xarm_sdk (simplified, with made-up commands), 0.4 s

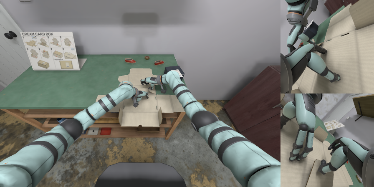R 633 -29 866, 15 34 -93, 38 85 37, 26, tips 13 12 90, 13 65 92, 5 37 62. L 531 -4 833, 1 -1 -100, -67 74 -1, 81, tips 13 7 103, 18 -89 104, 4 -93 104. Base. Head 1 44. Camera 126 0 1390, 65 1 -76, 1 -100 0
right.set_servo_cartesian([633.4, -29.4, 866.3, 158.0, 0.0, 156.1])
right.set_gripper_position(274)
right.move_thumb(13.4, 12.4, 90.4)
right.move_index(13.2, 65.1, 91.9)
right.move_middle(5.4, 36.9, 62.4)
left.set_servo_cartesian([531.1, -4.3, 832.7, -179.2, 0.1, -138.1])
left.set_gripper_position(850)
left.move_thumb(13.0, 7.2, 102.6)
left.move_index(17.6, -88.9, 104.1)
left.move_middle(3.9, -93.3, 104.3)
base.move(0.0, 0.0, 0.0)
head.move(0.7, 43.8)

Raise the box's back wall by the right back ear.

right.set_servo_cartesian([633.2, -66.9, 902.5, 160.7, 1.3, 157.5])
right.set_gripper_position(265)
right.move_thumb(13.6, 13.4, 90.4)
right.move_index(13.0, 65.2, 91.9)
right.move_middle(5.4, 36.9, 62.0)
left.set_servo_cartesian([530.0, -1.5, 823.8, -180.1, 0.0, -137.8])
left.set_gripper_position(719)
left.move_thumb(15.1, 6.3, 102.6)
left.move_index(18.2, -89.5, 104.0)
left.move_middle(2.9, -76.5, 107.5)
base.move(0.0, 0.1, 0.0)
